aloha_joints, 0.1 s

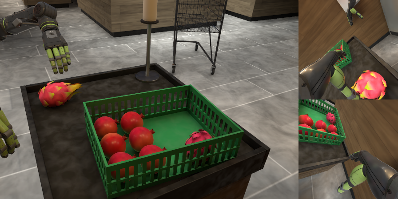R joints 110 14 -85 101 -106 93 -95, 465 30 187, 0 0 -100, 100 0 0, 96, tips 15 -12 123, 21 106 124, 4 106 125, -13 107 122, -28 104 102. L joints 108 104 -87 106 125 -73 -45, 349 431 163, 19 -14 -97, -65 72 -23, 96, tips 15 25 116, 21 -119 116, 4 -119 117, -13 -120 113, -28 -115 94. Torso joints 202. Camera 908 -288 563, -23 82 -52, 96 29 4
[1.891, 1.823, -1.513, 1.853, 2.182, -1.280, -0.786, 1.00, 0.015, 0.025, 0.116, 0.021, -0.119, 0.116, 0.004, -0.119, 0.117, -0.013, -0.120, 0.113, -0.028, -0.115, 0.094, 1.918, 0.246, -1.491, 1.756, -1.854, 1.627, -1.651, 1.00, 0.015, -0.012, 0.123, 0.021, 0.106, 0.124, 0.004, 0.106, 0.125, -0.013, 0.107, 0.122, -0.028, 0.104, 0.102, 0.202]

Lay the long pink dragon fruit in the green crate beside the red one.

[1.871, 1.903, -1.529, 1.878, 2.227, -1.328, -0.855, 1.00, 0.015, 0.025, 0.116, 0.021, -0.118, 0.117, 0.004, -0.119, 0.118, -0.013, -0.119, 0.114, -0.028, -0.116, 0.093, 1.918, 0.246, -1.492, 1.757, -1.854, 1.627, -1.651, 1.00, 0.015, -0.012, 0.123, 0.021, 0.106, 0.124, 0.004, 0.106, 0.125, -0.013, 0.107, 0.122, -0.028, 0.104, 0.102, 0.202]
